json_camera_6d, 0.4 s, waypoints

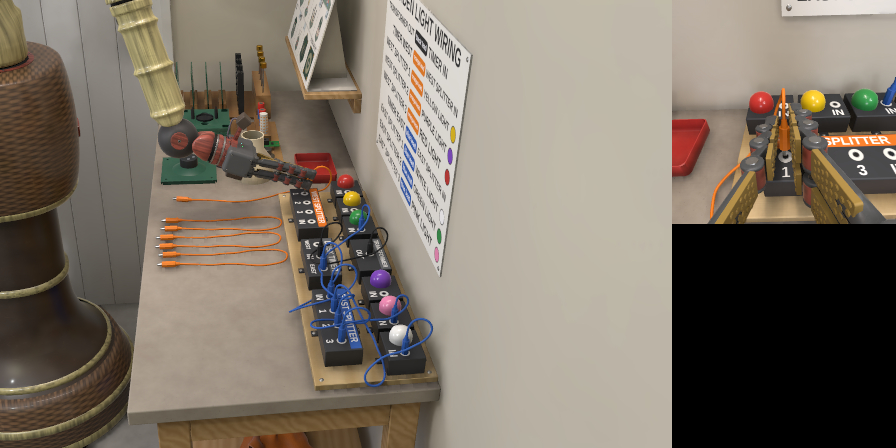R -68 -104 1627, 91 26 31, 15 49 -86, 10. Base. Camera 831, 5 -86 -51
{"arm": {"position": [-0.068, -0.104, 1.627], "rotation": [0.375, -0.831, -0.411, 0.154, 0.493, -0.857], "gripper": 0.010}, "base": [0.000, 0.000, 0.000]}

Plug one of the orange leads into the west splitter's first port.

{"arm": {"position": [-0.078, -0.097, 1.631], "rotation": [0.379, -0.832, -0.406, 0.155, 0.490, -0.858], "gripper": 0.008}, "base": [0.000, 0.001, 0.000]}
